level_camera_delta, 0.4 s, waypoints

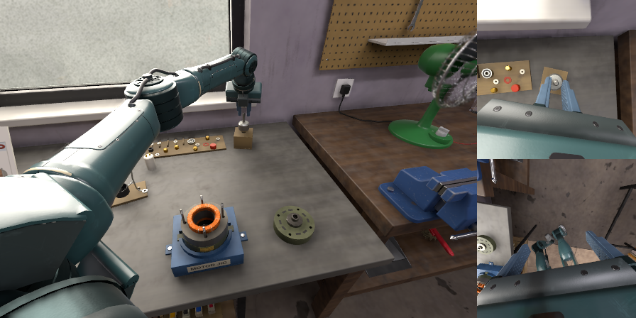R 395 241 37, 0 100 1, 57 0 -82, 110. L 20 333 707, 3 90 42, 100 1 -9, 20. Base. Camera 474, 0 61 79, 100 0 0

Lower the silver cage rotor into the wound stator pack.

R500500500500499501500 L499529500500500500500 B500500500
